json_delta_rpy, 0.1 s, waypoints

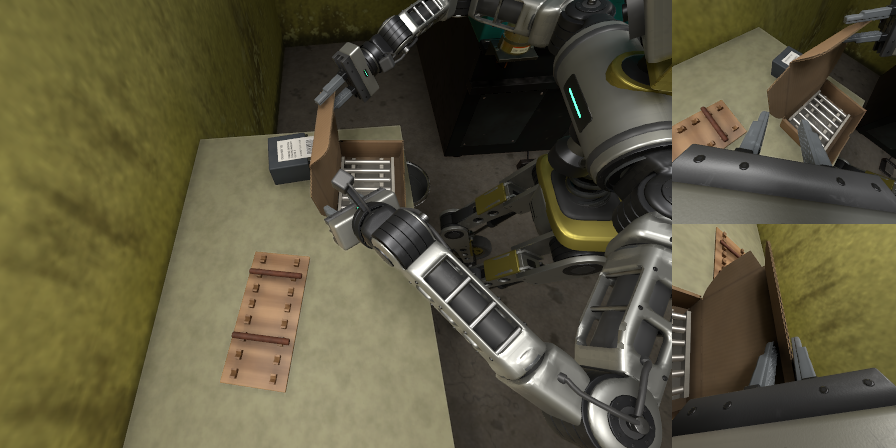R 576 -61 254, 69 64 -33, 43 1 90, 22. L 518 184 232, 46 -61 -64, -80 -60 0, 42. Base. Camera 462 485 723, 11 -47 -88, -99 -10 -7

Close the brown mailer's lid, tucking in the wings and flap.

{"right": {"position": {"x": 4.6, "y": 0.8, "z": -10.7}, "rotation": {"roll": 0.2, "pitch": -8.5, "yaw": 0.0}, "grip": 0.11}, "left": {"position": {"x": 0.8, "y": -0.3, "z": 0.0}}, "base": {"forward": -0.2, "left": 0.0, "turn_left": 0.0}}
